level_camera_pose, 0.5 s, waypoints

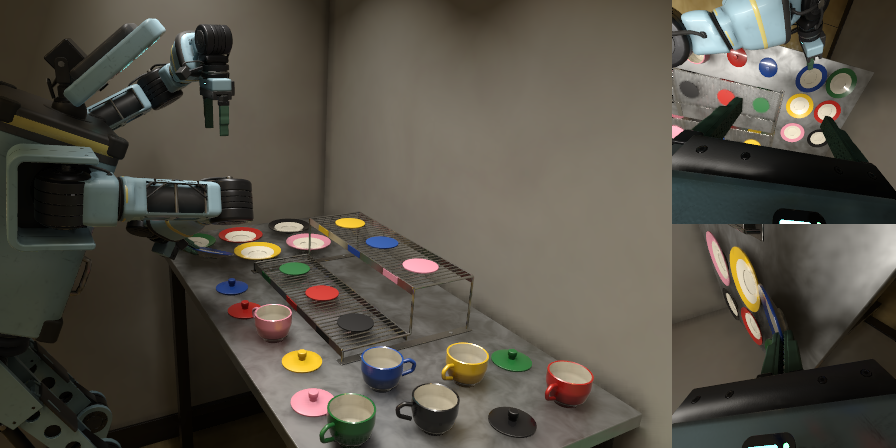R -377 601 1514, 42 62 66, -31 78 -53, 4. L -290 248 1455, 0 100 0, -48 0 88, 110. Base. Camera 666, 1 32 95, 100 -3 0
R406650629542562566469578447004 L427562614500600500452500588110 B500500500

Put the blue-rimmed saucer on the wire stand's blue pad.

R434629620554555564466583457000
